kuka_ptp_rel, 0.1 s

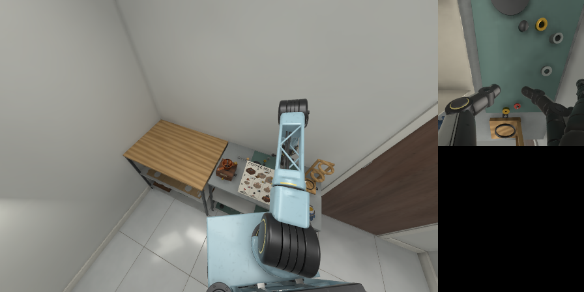R joints 19 73 -18 88 38 21 -30, 639 -389 104, 0 -8 -100, 86 -50 4, 42, tips 0 -34 176, 30 124 157, 0 32 178, -30 124 157. Torso joints 860. Base. Camera 17 196 1187, 64 -5 -77, -8 -100 0

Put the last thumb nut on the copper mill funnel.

PTP_REL {A1 1.59, A2 0.29, A3 -0.28, A4 -0.29, A5 -0.05, A6 -0.19, A7 -0.04}
GRIP(42.2)
